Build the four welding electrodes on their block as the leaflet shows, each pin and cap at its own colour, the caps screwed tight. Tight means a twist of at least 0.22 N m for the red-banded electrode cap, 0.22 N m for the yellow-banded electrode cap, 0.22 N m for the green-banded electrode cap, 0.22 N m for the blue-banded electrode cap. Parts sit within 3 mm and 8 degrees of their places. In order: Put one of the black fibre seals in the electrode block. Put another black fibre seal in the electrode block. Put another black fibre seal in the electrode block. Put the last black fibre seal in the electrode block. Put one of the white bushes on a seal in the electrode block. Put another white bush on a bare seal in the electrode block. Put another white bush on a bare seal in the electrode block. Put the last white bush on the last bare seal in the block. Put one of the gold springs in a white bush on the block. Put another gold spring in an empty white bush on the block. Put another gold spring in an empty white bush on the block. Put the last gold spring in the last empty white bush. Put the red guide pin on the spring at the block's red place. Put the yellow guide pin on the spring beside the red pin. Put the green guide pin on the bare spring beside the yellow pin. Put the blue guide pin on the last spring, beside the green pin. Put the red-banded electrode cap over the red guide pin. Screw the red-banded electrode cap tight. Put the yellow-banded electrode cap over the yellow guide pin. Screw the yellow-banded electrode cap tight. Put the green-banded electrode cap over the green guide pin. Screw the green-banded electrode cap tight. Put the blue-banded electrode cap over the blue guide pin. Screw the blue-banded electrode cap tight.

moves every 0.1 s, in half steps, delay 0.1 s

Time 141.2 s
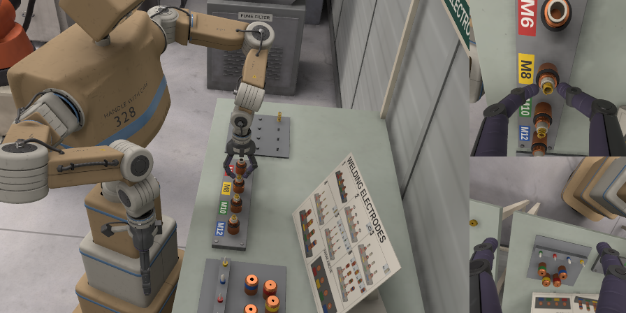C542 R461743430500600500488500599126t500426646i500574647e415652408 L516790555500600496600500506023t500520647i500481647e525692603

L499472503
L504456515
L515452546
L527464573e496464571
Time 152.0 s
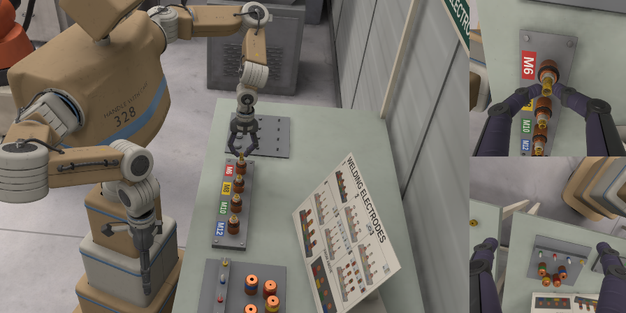C542 R461743430500600500488500599126t500426646i500574647e415652408 L518786577498600494600503507010t500513646i500486647e521688627

L498508501i500506498
L498508501
L498506501
L496508502
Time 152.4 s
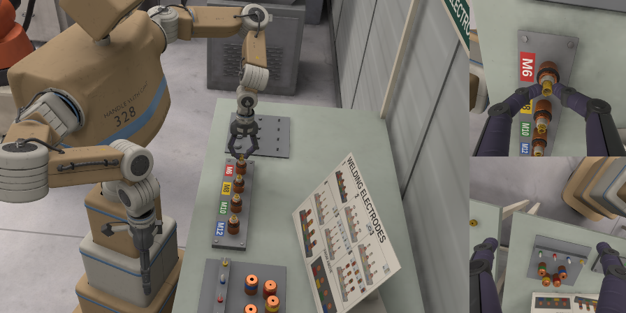C542 R461743430500600500488500599126t500426646i500574647e415652408 L518789577498600494600503507010t500513646i500487647e521689627

L496506502
hold
hold
Lt500498499i500504498
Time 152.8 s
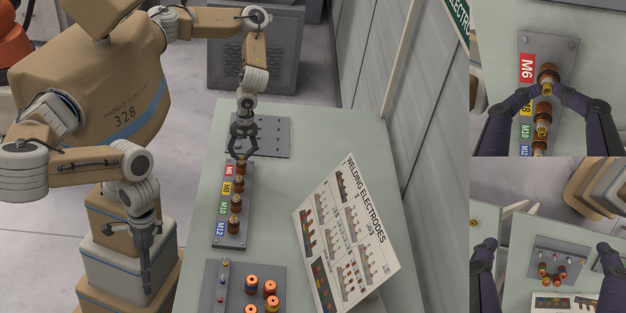C542 R461743430500600500488500599126t500426646i500574647e415652408 L518790577498600494600503507010t500513646i500487647e521690627

Lt500499500i500501500
Lt500501500i500499500
Lt500503500i500497500
Lt500505500i500495500
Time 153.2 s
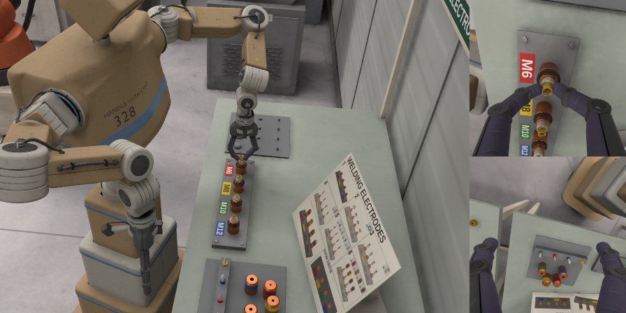C542 R461743430500600500488500599126t500426646i500574647e415652408 L518790577498600494600503507011t500514646i500486647e521690627

hold
Lt500503500
hold
L498496501t500501500
L498480501
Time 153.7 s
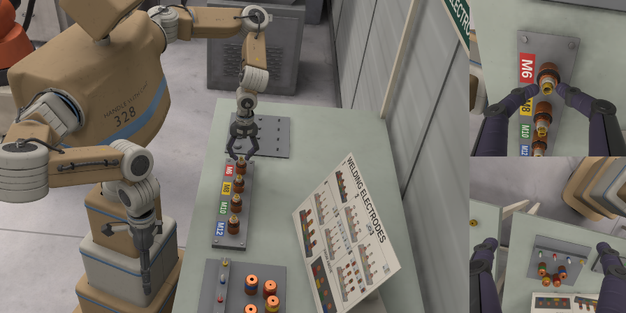C542 R461743430500600500488500599126t500426646i500574647e415652408 L518790577498600494600503507021t500519646i500481647e521690627

L498460501t500506500i500495500e503472501
L501438502504500498500t500514500i500486500e504458500
L505420502506500498500e505450496
L508410503506500499500e501442497
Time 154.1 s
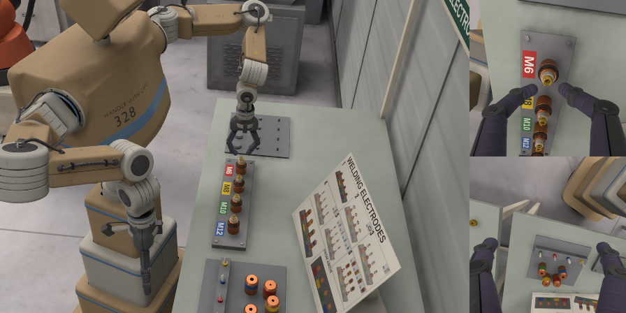C542 R461743430500600500488500599126t500426646i500574647e415653408 L518782577499600495600502507031t500525646i500477647e521685627

L508412503506500499500e499444498
L505422502506500499500e498444490
L503438503e496446491
L503454503e494456492
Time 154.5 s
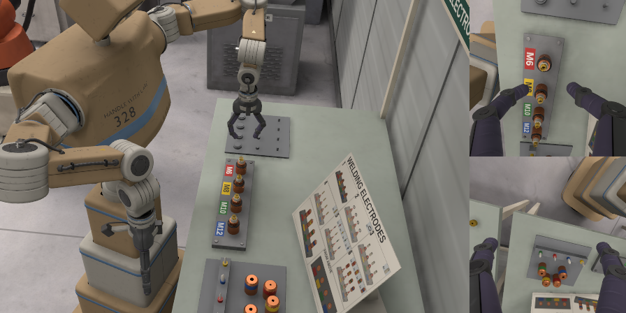C542 R461743430500600500488500599126t500426646i500574647e415653408 L520764578500600498600500507049t500533646i500467647e521673628

L501470502502500499500e496468491
L500480500502500499500e499478492
L500488500e499484494
hold
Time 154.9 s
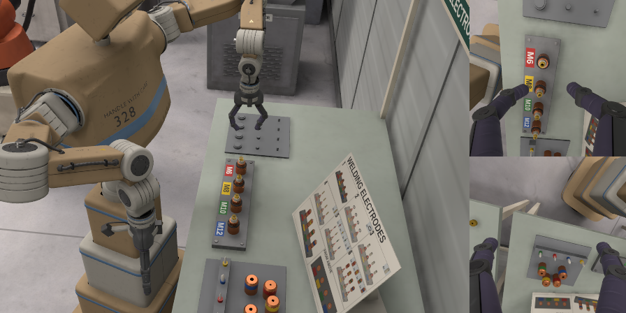C542 R461743430500600500488500599126t500426646i500574647e415652408 L521757578500600500600500507049t500533646i500467647e519665627

L499496503
hold
hold
B500500501
L496498502 B500502507
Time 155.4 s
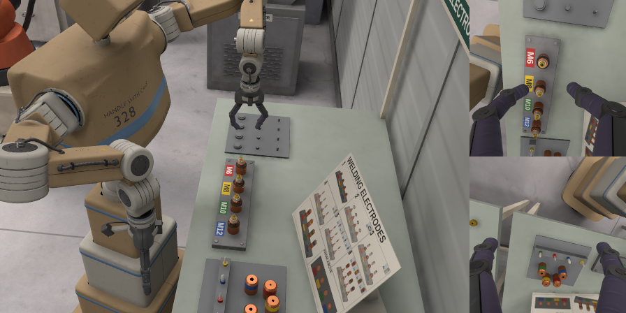C542 R461743430500600500488500599126t500426646i500574647e415652408 L521756578500600500600500507049t500533646i500467647e519664626

B500506519
B500511532
B500515545
B500518556
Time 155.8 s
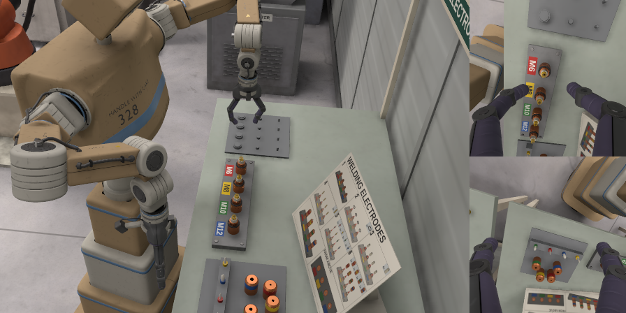C542 R467743434500600501483500598126t500426646i500574647e423652410 L519756585500600500599500512049t500533646i500467647e515664634

B499521565
B499522569
B499523574
B499524574
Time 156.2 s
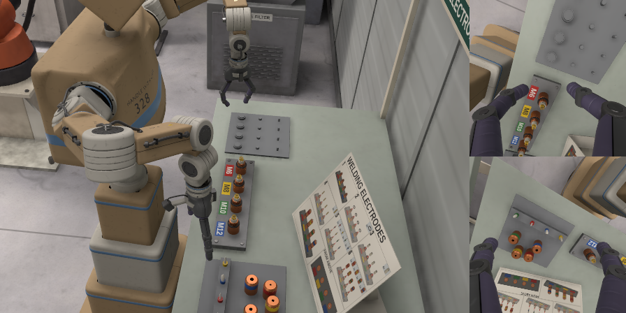C542 R492743456500600500462500592126t500426646i500574647e450652421 L510756615500600500594500533049t500533646i500467647e499664659

B499524572
B499522567
B500519560
B500516550
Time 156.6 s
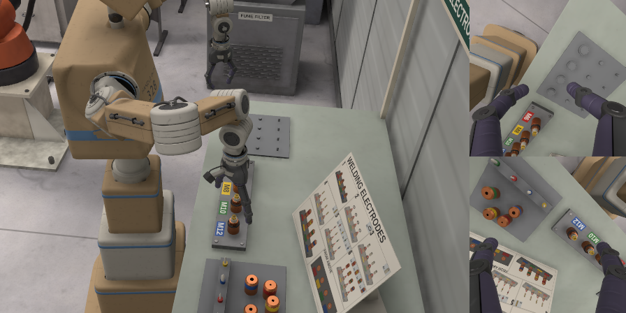C542 R511743483500600500443500582126t500426646i500574647e478652440 L495757643500600500585500553049t500533646i500467647e474664682

B500513541
B500509528
B500505514
hold
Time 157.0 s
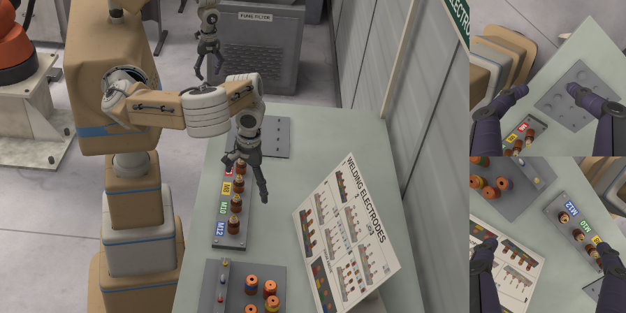C542 R518743498500600500435500576126t500426646i500574647e493652454 L486757655500600500579500561049t500533646i500467647e458664693

hold
hold
hold
hold
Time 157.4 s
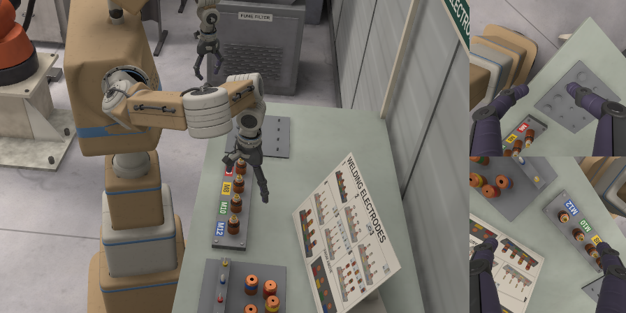C542 R519743497500600500434500575126t500426646i500574647e493652454 L486756654500600500579500562049t500533646i500467647e457664694

R495502493t500508500i500492500
R491510484t500512500i500488500
R489518474t500511500i500489500
R488524466t500509499i500490499
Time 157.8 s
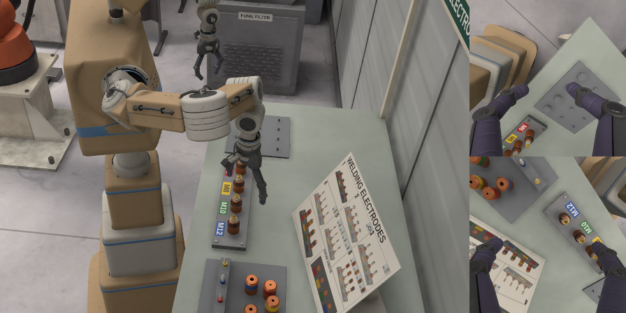C542 R518745495500600500434500576113t500435646i500564647e492654453 L486756654500600500579500562049t500533646i500467647e457664694

R486528462t500507500i500489500
R486528462i500489500
R487528464t500506500i500488500
R487528464t500506500i500489500e484536474
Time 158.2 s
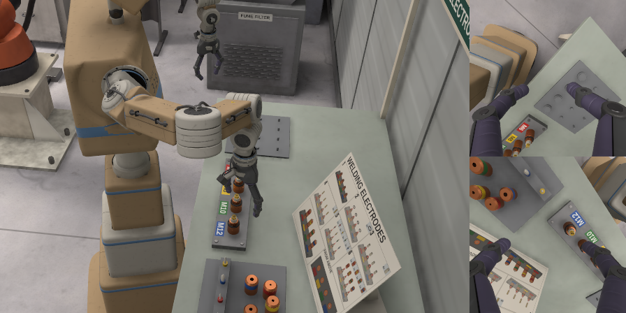C542 R516751487500600501434499576093t500443646i500552647e489659447 L486756654500600500579500562049t500533646i500467647e457664694

R487526464t500507500i500489500e482534473
R487526464t500508500i500488500e482528477
R487526464t500508500i500488500e483528481
R487526464t500508500i500488500e481530480
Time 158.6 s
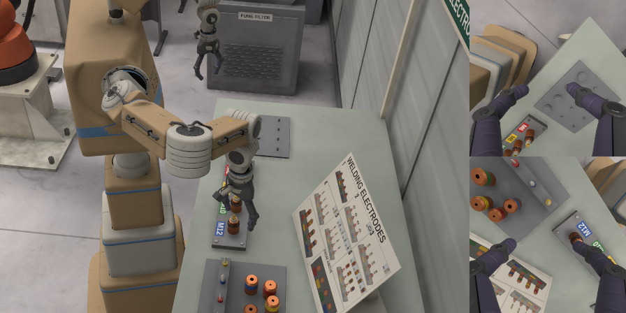C542 R513758479500600501434499576071t500452646i500539647e484666441 L486756654500600500579500562049t500533646i500467647e457664694

R486528462t500508500i500488500e475532478
R485528465t500508500i500488500e477530482
R485526465t500511500i500487500e478528485
R487526464t500512500i500493500e476528484
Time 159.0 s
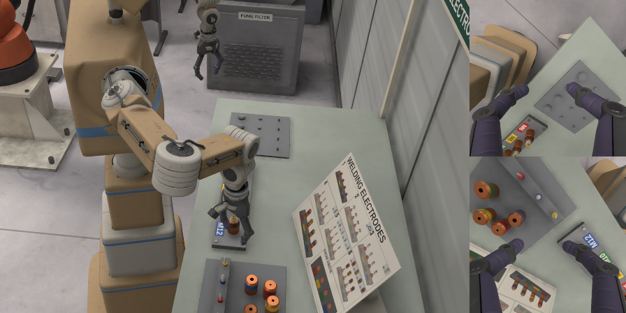C542 R511765471500600501434499575048t500461646i500526647e479673435 L486756654500600500579500562049t500533646i500467647e457664694

R487526464t500512500i500494500e477530488
R487526464t500513500i500496500e476524489
R487526464t500506500i500498500e478520490
R488526466t500508497i500486495e479516492
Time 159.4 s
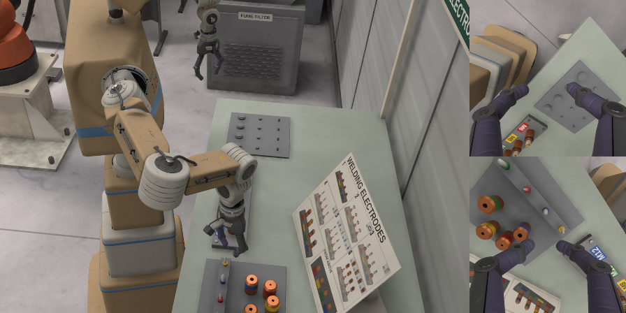C542 R508771463500600500434499576025t500477646i500518647e472679432 L486756654500600500579500562049t500533646i500467647e457664693

R488526466t500505500i500499500e480514493
R486528462t500508498i500490496e480512493
R486526462t500513496i500484493e482512494
R488526466t500500501i500504502e485508496
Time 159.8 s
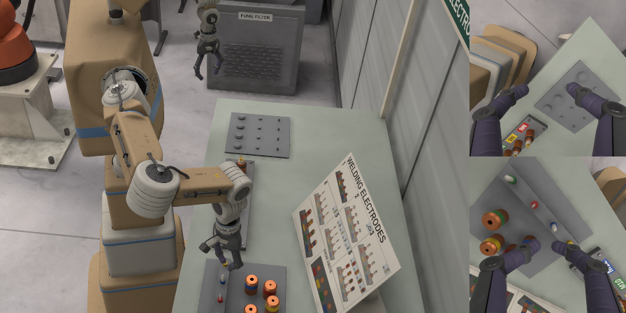C542 R506778455500600500434499576010t500484645i500511645e467683430 L486756654500600500579500562049t500533646i500467647e457664694

R486526467i500509503e488508497
R486526467e489506496
R488522472e493506499
R491520480
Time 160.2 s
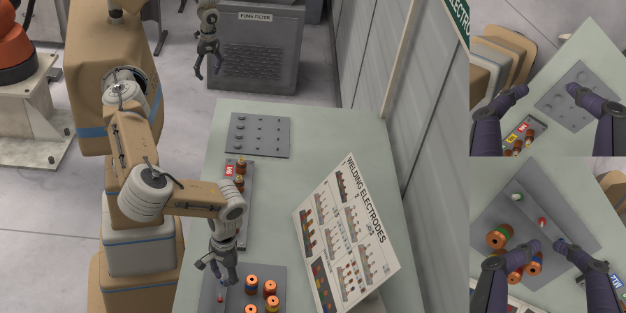C542 R504783448500600500434499576014t500484646i500514646e463685428 L486756654500600500579500562049t500533646i500467647e457664693

R494514487
R496508495
R496504500
R498502501
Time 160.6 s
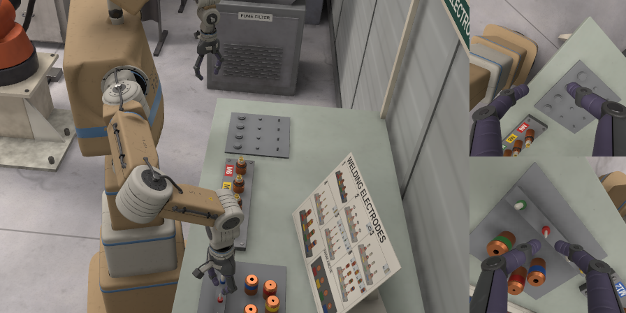C542 R503788445500600500434500576017t500483646i500517646e463685428 L486756654500600500579500562049t500533646i500467647e457664693

hold
hold
R496496502
hold
hold
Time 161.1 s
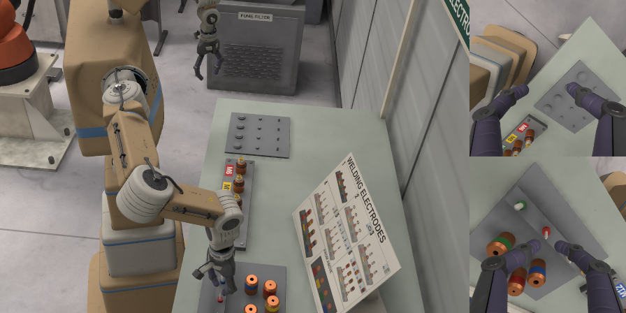C542 R503788445500600500435500576017t500483646i500517646e463685428 L486756654500600500579500562049t500533646i500467647e457664693

hold
R497496503
R498496505
hold
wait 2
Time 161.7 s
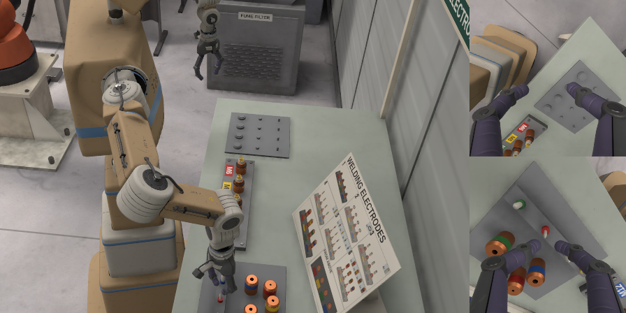C542 R503788445500600500435500576017t500483646i500517646e463685428 L486756654500600500579500562049t500533646i500467647e457664693

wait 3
R499508498498500501500
R498520494
R498528496
R499528498
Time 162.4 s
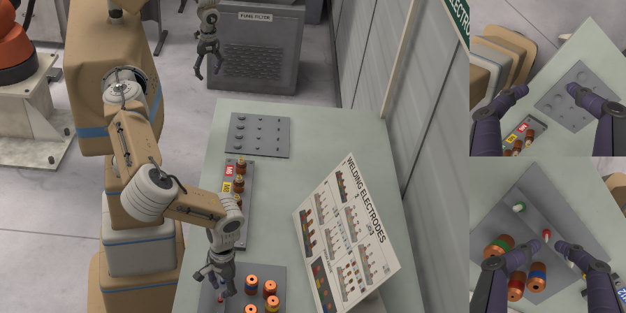C542 R503791444500600500435500576017t500483646i500517646e465685429 L486756654500600500579500562049t500533646i500467647e457664693

R498522501e514508507
R496514502t500506500i500496501e504510505
R496508502
R498502501t500506500i500495500
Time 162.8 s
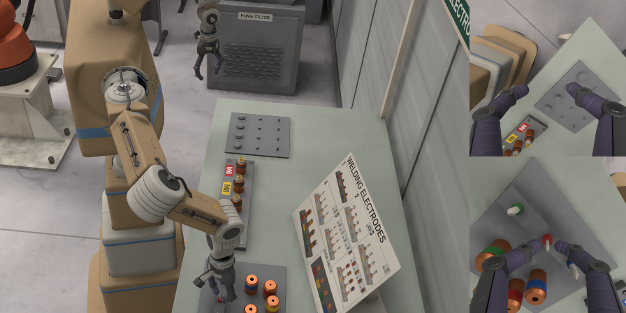C542 R503797444499600500434500576014t500485646i500516647e468687430 L486756654500600500579500562049t500533646i500467647e457664693

Rt500506500i500494500
Rt500506500i500494500
Rt500506500i500494500
Rt500502499i500497499
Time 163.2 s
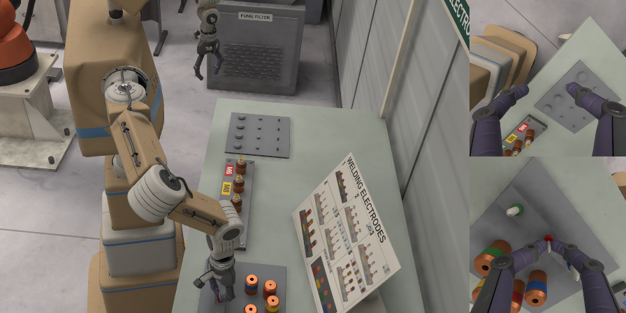C542 R503797444500600500434500576002t500492647i500511648e469687430 L486756654500600500579500562049t500533646i500467647e457664693

Rt500505497i500492496
Ri500490495
Rt500507497i500489495
Ri500490496
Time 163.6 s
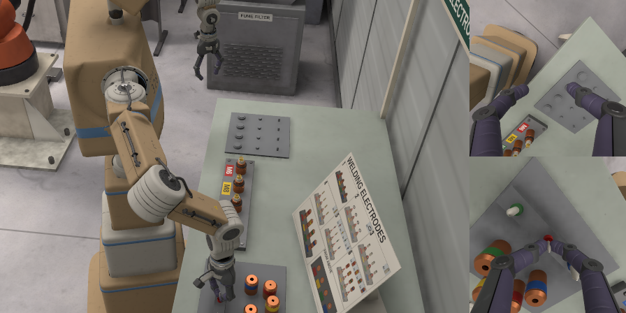C542 R503797444500600500434500576000t500492646i500509647e469687430 L486756654500600500579500562049t500533646i500467647e457664693

hold
R496488502
R496478502
R496464502
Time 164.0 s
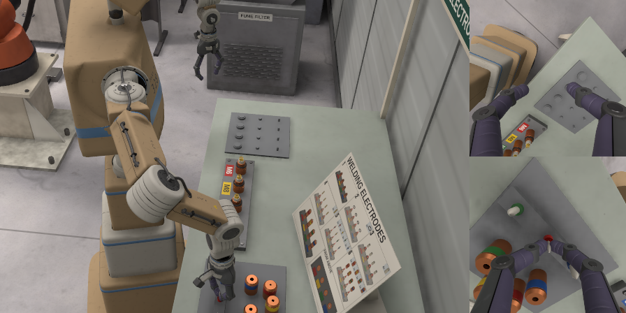C542 R503796444500600500434500576000t500493646i500509647e468687430 L486756654500600500579500562049t500533646i500467647e457664693

R498450505
R500436526
R505430552
R508448579
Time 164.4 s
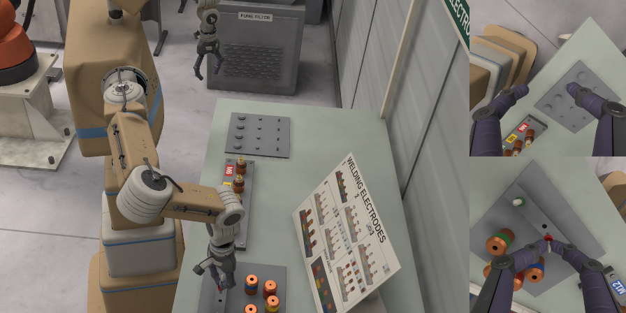C542 R503786446500600500434500576000t500493646i500509647e463685428 L486756654500600500579500562049t500533646i500467647e457664693

R510470600
R510484609
R507488608
R509488612
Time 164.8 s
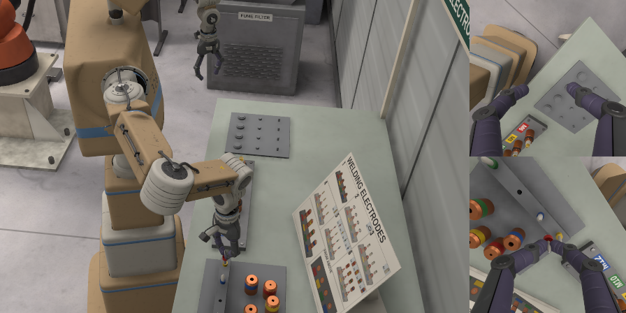C542 R506779469500600499435501576000t500493646i500509647e474683432 L486756654500600500579500562049t500533646i500467647e457664693

R507488608
R510488609
R510488609
R509488607
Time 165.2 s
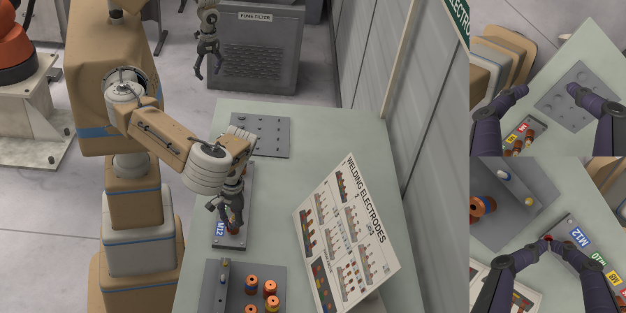C542 R509777492500600499434501576000t500493646i500509647e493683446 L486756654500600500579500562049t500533646i500467647e457664693

R509490607
R509492607e561494602
R509492607e552490606
R508492605
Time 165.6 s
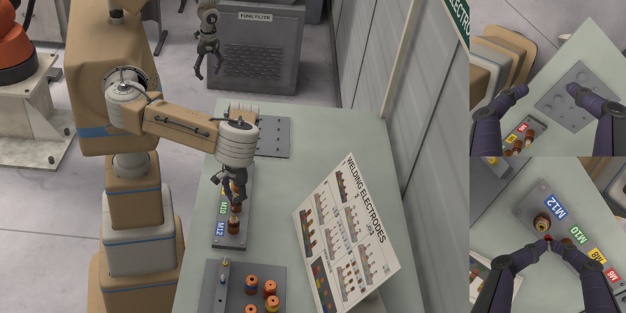C542 R511775516500600499435501576000t500493646i500509647e508682467 L486756654500600500579500562049t500533646i500467647e457664693

R509494607e531492607
R509494607e521484611
R511494602e510490605
R510494605e501500604
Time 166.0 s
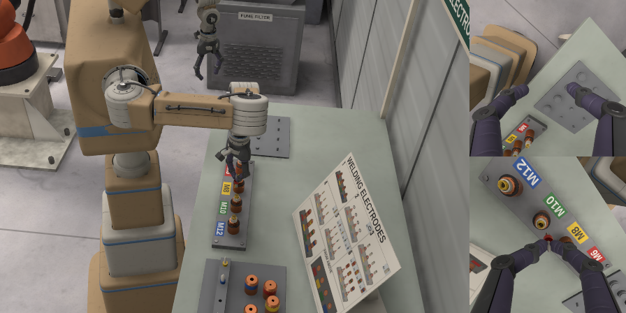C542 R513775536499600499435500576000t500493646i500509647e515680490 L486756655500600500579500562049t500533646i500467647e457664693

R510494605
R509494607
R509496603
R507498588
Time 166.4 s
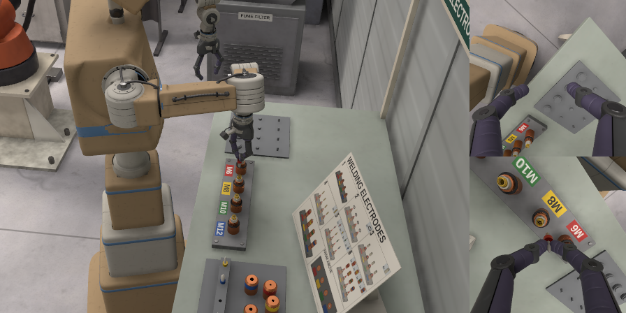C542 R516774563499600499435500576000t500493646i500509647e514680513 L486757655500600500579500562049t500533646i500467647e457664694

R505502567
R504506544
R502510525
R500508511
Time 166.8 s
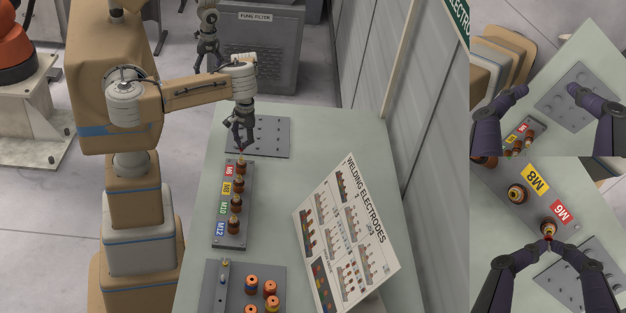C542 R517775576499600499434500576000t500493646i500509647e509682529 L486757655500600500579500562049t500533646i500467647e457664693

R499506503501500497500
hold
hold
hold
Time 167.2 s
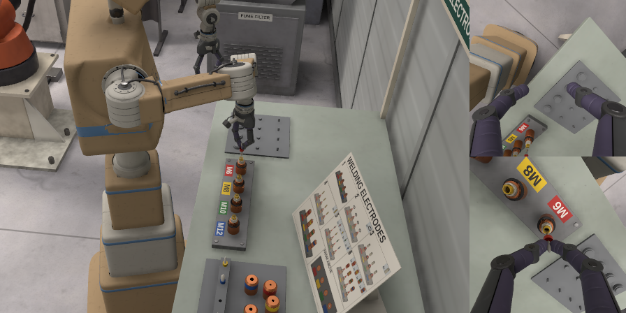C542 R518777578500600499435501576000t500493646i500509647e508684531 L486757655500600500579500562049t500533646i500467647e457664693

hold
R498498496
R499498492
hold
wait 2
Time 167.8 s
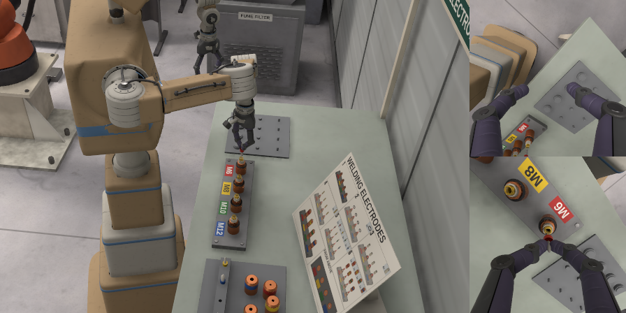C542 R518777577500600499435501576000t500493646i500509647e509684530 L486757655500600500579500562049t500533646i500467647e457664693

hold
R497498497
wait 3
R498500494501500502500
R498504494502500506500
R498506494
R498508496
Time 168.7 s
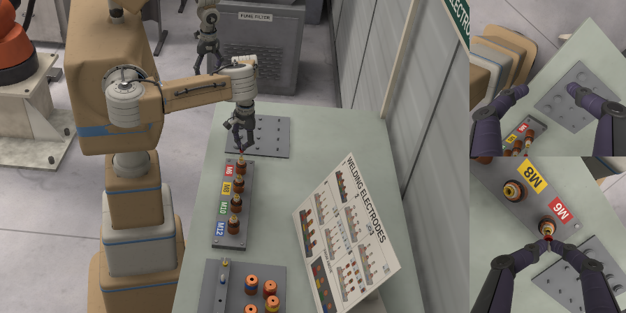C542 R518778577498600500435499576000t500493646i500509647e509684530 L486757655500600500579500562049t500533646i500467647e457664693

R499508498
R497506499
R497506497
R497508497
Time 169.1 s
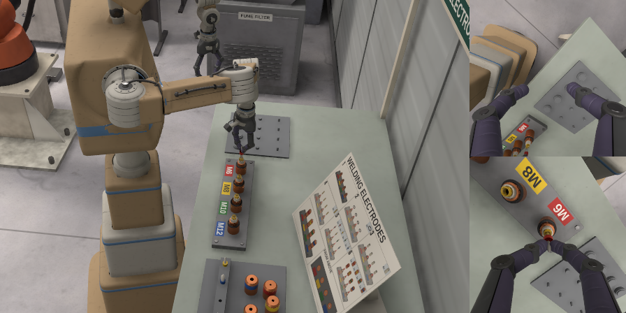C542 R518780577497600500435498576000t500493646i500509647e509686530 L486757655500600500579500562049t500533646i500467647e457664693

R498508496502500499500
R498508496
R498508496
R497508497
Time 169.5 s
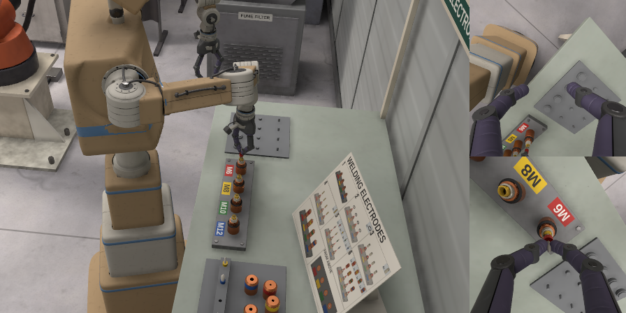C542 R518782577498600501435498576000t500493646i500509647e509687530 L486757655500600500579500562049t500533646i500467647e457664693

hold
hold
hold
hold
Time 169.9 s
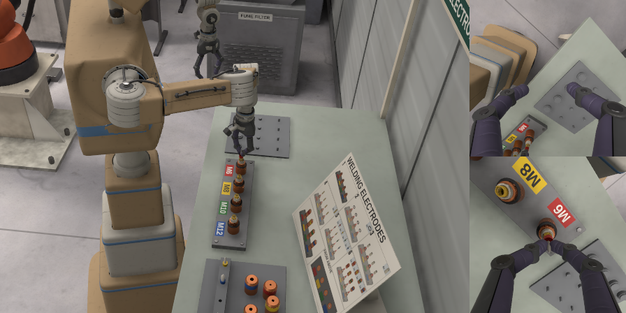C542 R518784577498600501435498576000t500493646i500509647e508688530 L486757655500600500579500562049t500533646i500467647e457664693

Rt500503499i500495498
Rt500501500i500499500
Rt500498500i500502500
Rt500496500i500504500
Rt500491499i500507499
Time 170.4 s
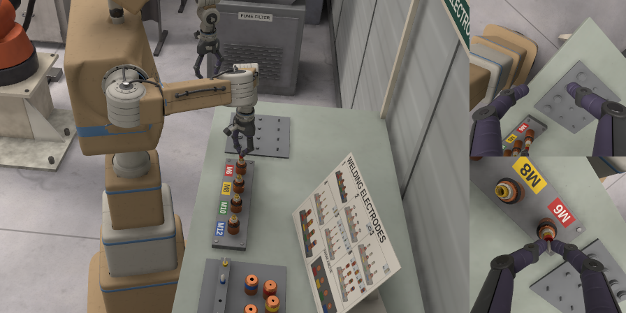C542 R518784577498600501435498576003t500491647i500511647e508688530 L486757655500600500579500562049t500533646i500467647e457664693

hold
Rt500495500i500503500
Rt500499500
R498486496i500499500
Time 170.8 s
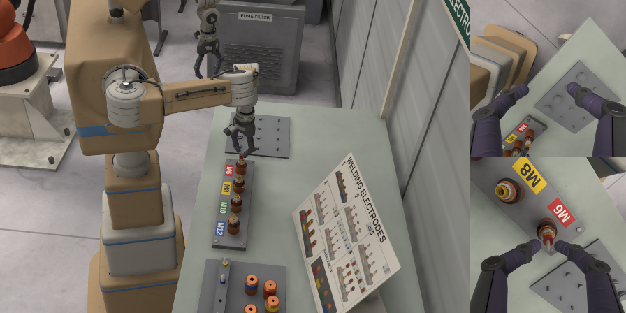C542 R518784577498600501435498576017t500483646i500517647e508688530 L486757655500600500579500562049t500533646i500467647e457664693

R498466496
R497448482t500498500i500502500
R491440454i500502500e522452454
R489454424e525462426
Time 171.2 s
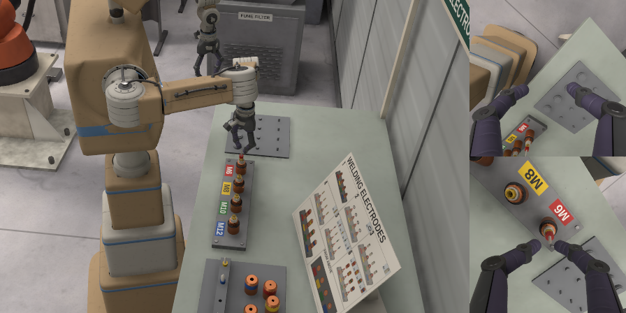C542 R517778576498600501435498576016t500483646i500516647e510684527 L486757655500600500579500562049t500533646i500467647e457664693

R486486402498500501500e524488414
R485506389498500501500e520500404
R483514385
R483516385
